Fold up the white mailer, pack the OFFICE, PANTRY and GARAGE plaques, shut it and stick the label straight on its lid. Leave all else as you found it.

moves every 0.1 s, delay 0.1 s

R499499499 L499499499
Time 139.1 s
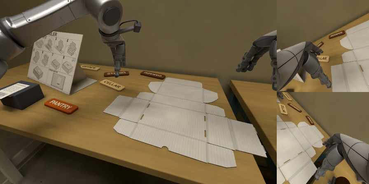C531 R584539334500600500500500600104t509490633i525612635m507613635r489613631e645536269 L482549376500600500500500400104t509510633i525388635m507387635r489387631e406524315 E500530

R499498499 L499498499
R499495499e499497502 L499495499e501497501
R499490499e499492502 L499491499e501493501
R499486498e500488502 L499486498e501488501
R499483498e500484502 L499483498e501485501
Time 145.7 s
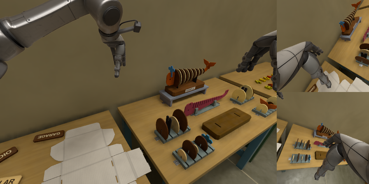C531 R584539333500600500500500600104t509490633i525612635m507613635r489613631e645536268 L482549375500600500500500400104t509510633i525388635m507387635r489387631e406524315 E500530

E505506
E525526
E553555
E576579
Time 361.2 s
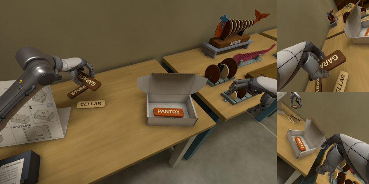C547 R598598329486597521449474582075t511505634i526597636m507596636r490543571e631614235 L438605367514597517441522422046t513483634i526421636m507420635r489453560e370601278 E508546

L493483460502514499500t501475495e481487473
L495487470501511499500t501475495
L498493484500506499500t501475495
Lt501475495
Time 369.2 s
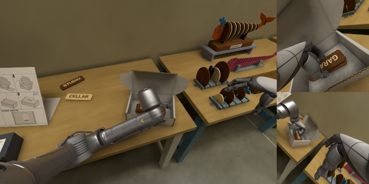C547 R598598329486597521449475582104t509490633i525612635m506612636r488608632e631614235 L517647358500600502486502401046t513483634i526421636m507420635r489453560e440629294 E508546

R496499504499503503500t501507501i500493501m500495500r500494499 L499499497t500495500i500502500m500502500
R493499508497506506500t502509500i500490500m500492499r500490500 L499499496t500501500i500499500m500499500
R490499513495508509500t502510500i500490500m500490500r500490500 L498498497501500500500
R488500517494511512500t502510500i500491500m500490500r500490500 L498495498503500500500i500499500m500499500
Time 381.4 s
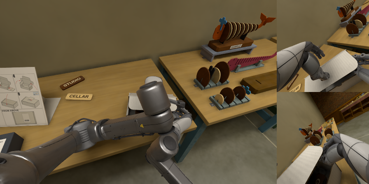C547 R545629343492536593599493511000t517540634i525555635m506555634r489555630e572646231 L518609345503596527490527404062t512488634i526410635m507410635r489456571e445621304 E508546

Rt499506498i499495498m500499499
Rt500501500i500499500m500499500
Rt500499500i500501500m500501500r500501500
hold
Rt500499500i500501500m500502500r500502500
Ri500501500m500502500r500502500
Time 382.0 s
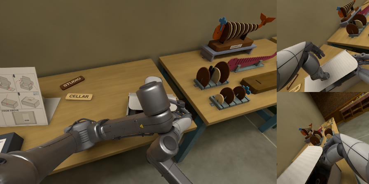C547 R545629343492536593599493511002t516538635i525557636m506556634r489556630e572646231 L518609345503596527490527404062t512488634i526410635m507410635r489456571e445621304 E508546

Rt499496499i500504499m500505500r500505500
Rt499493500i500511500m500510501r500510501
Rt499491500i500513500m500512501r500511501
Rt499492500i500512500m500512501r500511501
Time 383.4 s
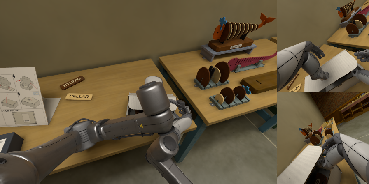C547 R545629343492536593599493511030t515527634i525574635m506573635r489574631e572646231 L518609345503596527490527404061t512488634i526410635m507410635r489456571e445621304 E508546

R509490477e510500486 Lt500501500
R524488474e520498478
R537488482499498500500e531495480
R543490500496494501500e541491493 Lt500501500
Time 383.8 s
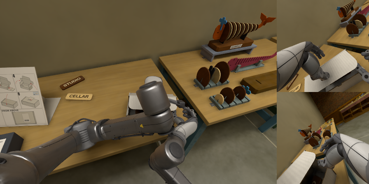C547 R550626335492536593599493511030t515527634i525574635m506573635r489574631e577645224 L518609345503596527490527404062t512488634i526410635m507410635r489456571e445621304 E508546

R539491517493490502500e544487508 L500501499
R529491528492487502500e541485520 L500503499501499500500
R519492532491485502500m501500500e538484527 L499505498502499500500t500501500
R513493533490484502500e536481531 L499506497502499500500
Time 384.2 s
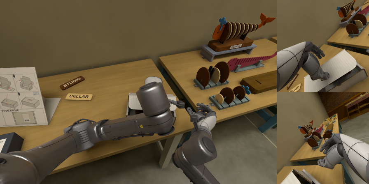C547 R565623341478544587597498525030t515527634i525574635m506573635r489574631e594641226 L518610345503596527491528404062t512488634i526410635m507410635r489456571e445622304 E508546

R508494533490484502500e534479533 L499505497501498500500
R502496532490484502500e530478534 L499506497501498500500
R495498530490484502500e524478535 L499506497
R487499528490484502500e518478536 L499506497502499500500
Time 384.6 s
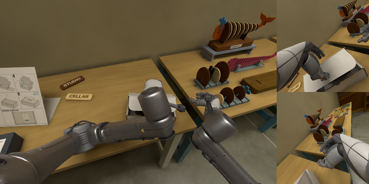C547 R568621354457554572588506547030t515527634i525574635m507573635r489574631e608632239 L518612344502596529493529405062t512488634i526410635m507410635r489456571e444623303 E508546

R480501527490484502500e513479536 L499505497
R476503526490485502500e508479538 L498502498501499500500
R474503526490485502500e505479539
R473503526490484502500e502479539
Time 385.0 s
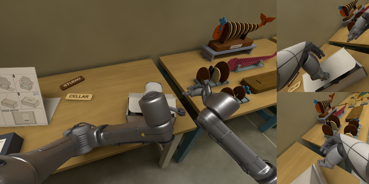C547 R560622365441561552575517565030t515527634i525574635m507573635r489574631e614623253 L518614344502595531494531405063t512489634i526410635m507410635r489456571e443624301 E508546

R473504526490484503500e499478540
R472504526490484503500e496477540
R472504526490484502500e493476540
R472504524491484502500
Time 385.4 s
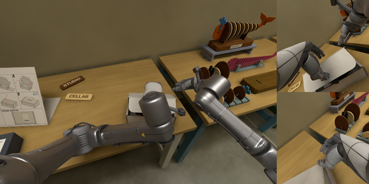C547 R549624375429564528557530577030t515527634i525574635m507573635r489574631e614614269 L518614344501595531494531405063t512489634i526410635m507410635r489456571e444624301 E508546

R471505521491484502500
R470506515490484502500 Lt500499500
R469507509490484502500
R467509502491484502500
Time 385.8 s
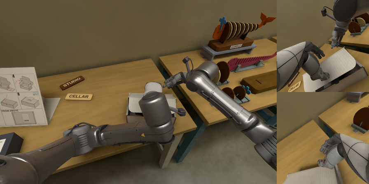C547 R537627383423564501536543583030t515527634i525574635m507573635r489574631e609605284 L518614343501595531494531405063t512489634i526410635m507410635r489456571e444624301 E508546

R467510497491485502500
R467511493491485502500
R469511492491486502500
R475508494493489501500
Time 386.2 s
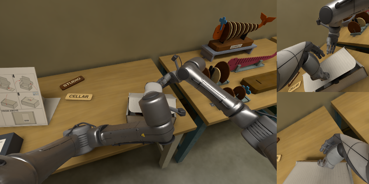C547 R523632381424559474515556582030t515527634i525574635m507573635r489574631e600600294 L518614343502595531494531405062t512488634i526410635m507410635r489456571e444624301 E508546

R484504496496493500500
hold
R499500498500499500500
hold
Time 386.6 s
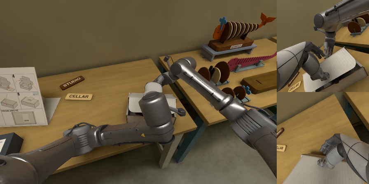C547 R516634379427556461505562579030t515527634i525574635m507573635r489574631e594598298 L518614343502595531494531405062t512488634i526410635m507410635r489456571e444624301 E508546

hold
R498499495 L500508501
R498499490 L500516502
R499499492 L499517505e490503497
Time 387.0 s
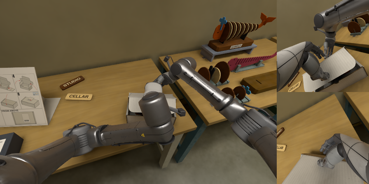C547 R516634378427556461504561579030t515527634i525574635m507573635r489574631e594599298 L518615344502595531494531405062t512488634i526410635m507410635r489456571e443624300 E508546

L499513508500500499500e491500500
L500510510
L500508510t500498500
Rt500499500 L500505509t500497500
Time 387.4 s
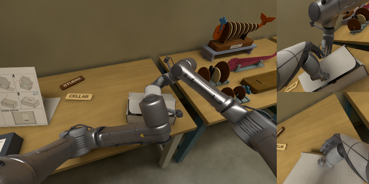C547 R516634377427556461505561579029t515528634i525574635m507573635r489575631e595600297 L518621347502595530494530405064t512490634i526410635m507410635r489456571e440625300 E508546

L500502507t501496500
Lt501495500
Rr499498500
Lt501494500
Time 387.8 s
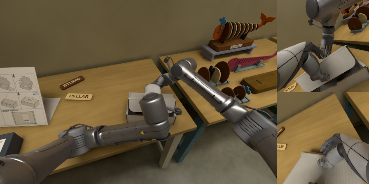C547 R516634377427556461505561579029t515528634i525574635m507573635r489576631e595599297 L518623350502595530494530405065t512491634i526410635m507410635r489456571e440625300 E508546

Rt500499500 Lt501493500
Rr500497500 L499500500
L499506498503499500500
L500511497504499500500t501493500
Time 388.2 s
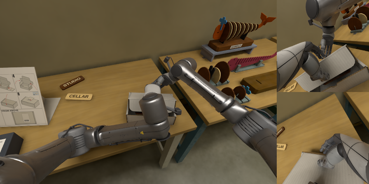C547 R516634377427556461504561579030t515527634i525574635m507573635r489575632e595599297 L518623350502595531494531405063t512489634i526410635m507410635r489456571e439625300 E508546

Rr500497500 L500513496503500500500
L500511497t501494501
Rr500496499 L499507498
hold
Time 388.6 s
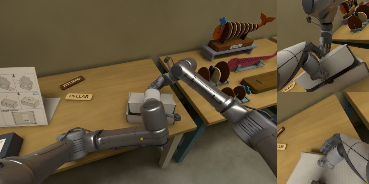C547 R516634377427556461505561579030t515527634i525574635m507573635r489575632e596599297 L518628349502594533495533406061t512487634i526410635m507410635r489456571e438627297 E508546

Rr499496499 Lt501496500
hold
L500500500
L500504498500500500500
Rr500496499 L500508496498500500500t501497500
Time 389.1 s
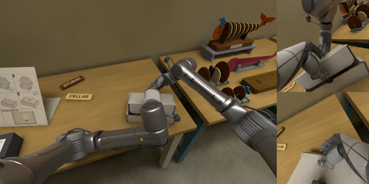C547 R516634377427556461504561579030t515527634i525574635m507573635r488575632e595599297 L518628349502594533495533406061t512487634i526410635m507410635r489456571e437627297 E508546

L499507494494500500500e500500499
L499505492490500500500
Rr500496499 L499506493486500501500t500497500m500501501
Rr500497499 L500506495482500501500t500495499i500504500m500503500
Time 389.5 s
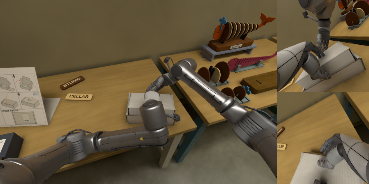C547 R516634377427556461504561579030t515527634i525574635m507573635r489573631e595600297 L518631346501597524495524403064t512488634i526409635m507407635r489456571e438628296 E508546

L500506498481500501500t500494499i500504500m499505500r500500497
Rr500501500 L500505500483500501500t500492499i500505500m499507499e508493510
Rr500503501 L500505500487500501500t500493500r500500497e501490514
L500503501491500500500t499505500i500499500m500500501r500501503e499491511
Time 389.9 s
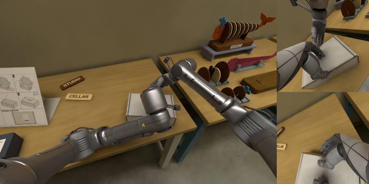C547 R516634377427556461505561579030t515527634i525574635m507573635r489572631e595600297 L518634345500600499495499400053t513481634i526413635m506412635r489456568e443627297 E508546

Lt499508500i500496500m500497501
L499500499t499507500i500495500r500500503
L499495498502500500500i500494500m501497500
L499488499504500500500
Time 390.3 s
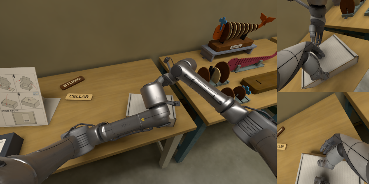C547 R516634377427556461505561579030t515527634i525574635m507573635r489574631e595600297 L518635345500600493495493400061t512488634i526411635m506411635r489457571e443625300 E508546

L499478498507500500500i500499500m500499500
L499474497510500500500i500502500
L500481497m500501500
hold
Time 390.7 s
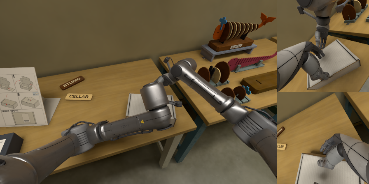C547 R516634377427556461505561579030t515527634i525574635m507573635r489574631e595600297 L518626344500600504494504400063t512488634i526409635m507409635r489457571e443623301 E508546

hold
hold
R508492501t500499500i500502500m500502500r500502500 L489496500501503499500t500498500i500502500m500502500
R517484502t499495500i500506500m500506500r500506500 L477492500502506499500t501495500i500505500m500505500e472498502
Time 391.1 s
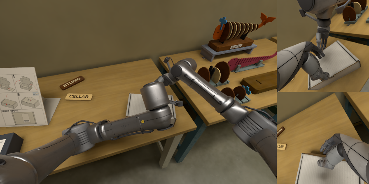C547 R516634376427556461504562579030t515527634i525574635m507573635r489574631e595600297 L518625344500600505494505400062t512488634i526410635m507410635r489457571e443623302 E508546

R527475505t499492500i500509500m500509500r500509500 L464488501503509499500i500505500e457496501
R535469506501499499500t498490500i499510500m500510500r500510500 L455485502503512498500t501496500i500505500m500505500e447495497
R540468500504497498500t498489500i499510500m500510500r500510500 L451484503503513498500t500498500i500501500m500501500e441493492
R540471491507495496500t498489499i500510500m500511500r500511500 L450484503503513498500t500494500i500503500m500503500r500500498
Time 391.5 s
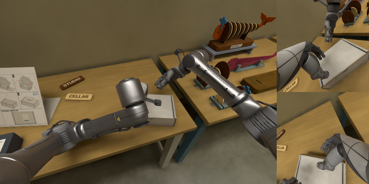C547 R530623379428557461505560580051t513518634i525585635m507584635r488585631e602594297 L502620346503600509479509403051t513483634i526416635m507416635r489457571e427621301 E508546

R536478482511493494500t498490499i500510500m500511500r500511500 L451483503503513499500t500499500i500501500m500501500r500500499
R532484477513491493500t499493500 L451483502503513499500t500498500i500502500m500502500
R529488475513490493500 L451484503503513498500t500501500i500499500m500499500r500500501
R528488475513490493500 L451484503503513498500
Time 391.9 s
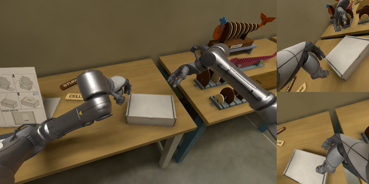C547 R545615372437570465500546589074t511506634i525596635m507596635r488597631e615590290 L481613347508599512461514409047t513481634i526418635m507418635r489457570e401617295 E508546

R528488475514490493500 L451484503503512498500m500499500
R528489475514490493500e529492473 L451484503503512499500
R528489474513490493500 L451484504503513499500
R529489474513491493500 L451484504503513498500i500501500
